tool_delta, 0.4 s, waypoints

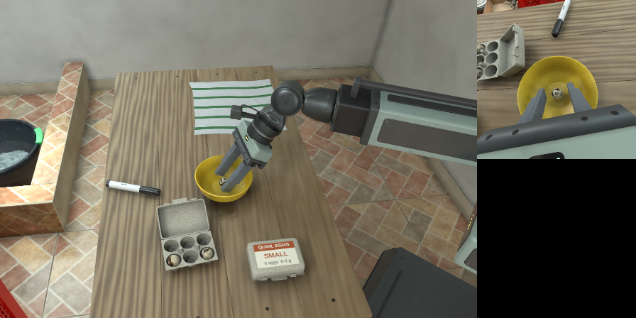R -6 723 676, -52 84 -16, -30 0 95, 45. Camera 1519, 3 70 72, 100 -4 0

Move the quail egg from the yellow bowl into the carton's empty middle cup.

R499500501501499500476
